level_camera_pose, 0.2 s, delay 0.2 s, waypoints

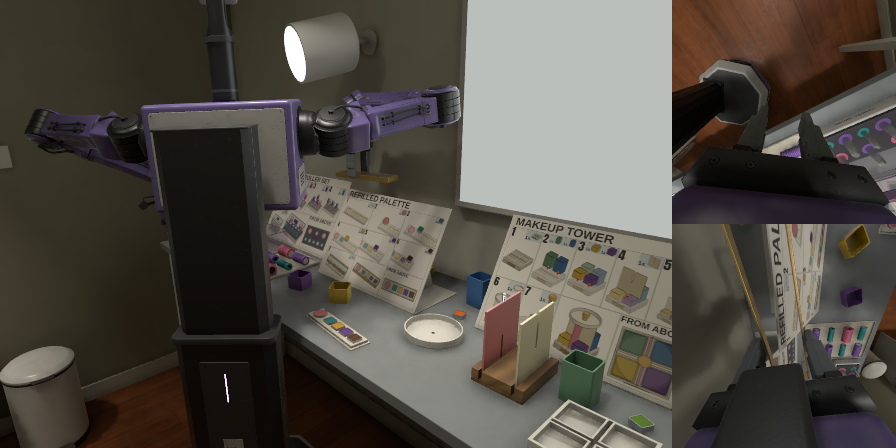R 64 238 1432, 1 100 0, -68 1 -73, 56. L -531 438 1369, 0 100 0, 3 0 100, 44. Base. Camera 570, -1 28 96, 100 4 0
R516560608501600500432501427056 L367610592500600500503500600044 B500500500

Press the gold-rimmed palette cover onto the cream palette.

R491575596500600500442500419046 L367610592500600500504500600044
